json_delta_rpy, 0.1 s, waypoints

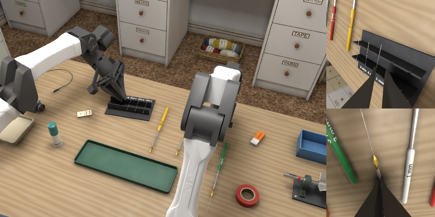R 452 -349 814, 17 -2 -99, 11 99 0, 3. L 512 -21 850, 1 -64 -77, -3 77 -64, 16. Camera -261 -332 1642, 68 15 -71, 23 -97 2

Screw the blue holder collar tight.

{"right": {"position": {"x": -0.7, "y": 0.1, "z": 0.6}, "rotation": {"roll": 0.0, "pitch": 0.2, "yaw": 0.0}, "grip": 0.00}, "left": {"position": {"x": -0.3, "y": -0.1, "z": 0.4}, "rotation": {"roll": 0.2, "pitch": 0.5, "yaw": -0.5}}}
